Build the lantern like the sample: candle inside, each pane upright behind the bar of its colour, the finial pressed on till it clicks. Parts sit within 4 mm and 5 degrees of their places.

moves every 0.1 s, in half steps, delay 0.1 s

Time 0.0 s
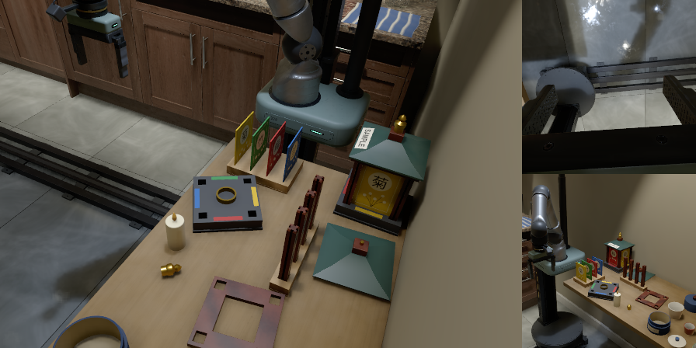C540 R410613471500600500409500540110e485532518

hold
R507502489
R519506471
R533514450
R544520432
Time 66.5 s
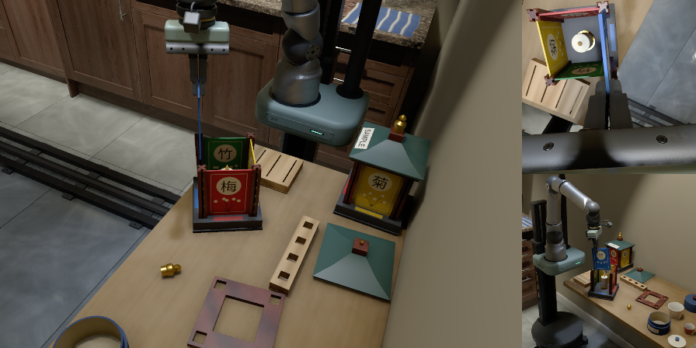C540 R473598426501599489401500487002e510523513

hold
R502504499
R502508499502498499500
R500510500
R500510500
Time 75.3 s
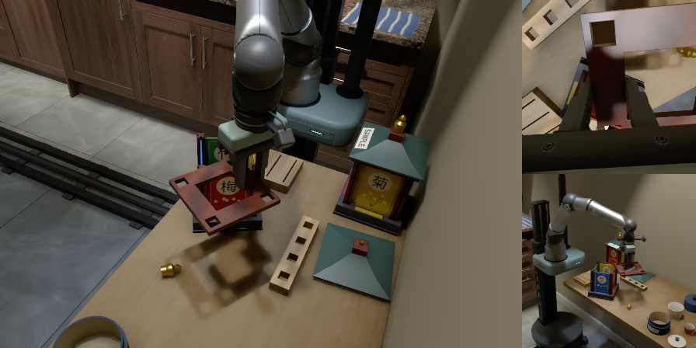C540 R500621393500600500417500444033e499540481

R503486591502536499500
R504494589502536499500
R505510578500532500500
R506524561500528500500
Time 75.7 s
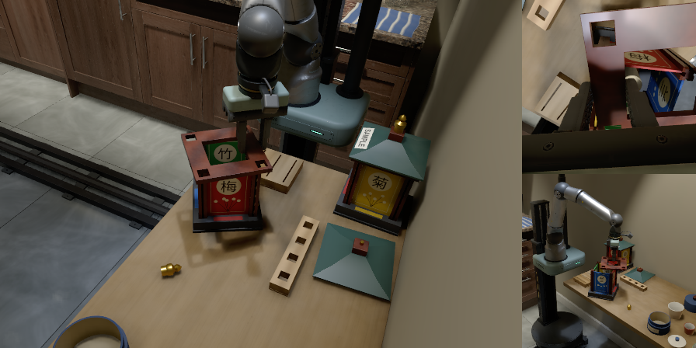C540 R501618413500600500405500470033e507528498

R504530532502520499500
R501526510502512499500
R501516502500506500500
hold
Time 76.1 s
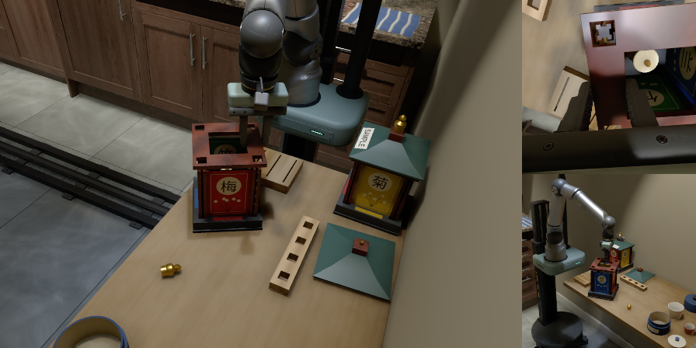C540 R501623422501600500401501485033e510526502

hold
hold
R498506501
R498514501
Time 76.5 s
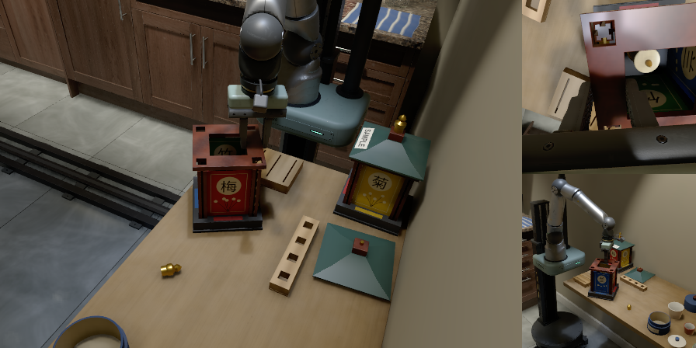C540 R501625422501600500401501486033e510526502

R500518500
R500516500
R500508500
hold
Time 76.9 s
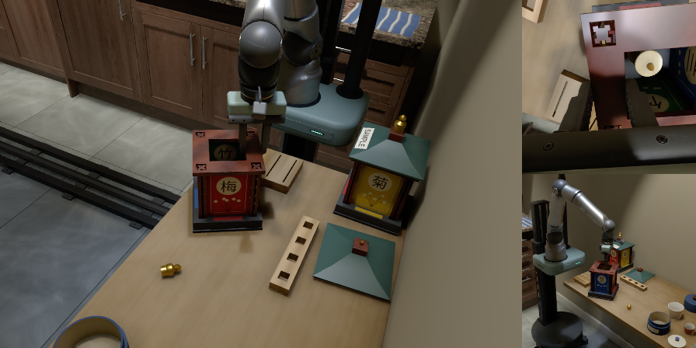C540 R501628422501600500401501486033e509526501

hold
hold
R500500500500500500515
hold
hold
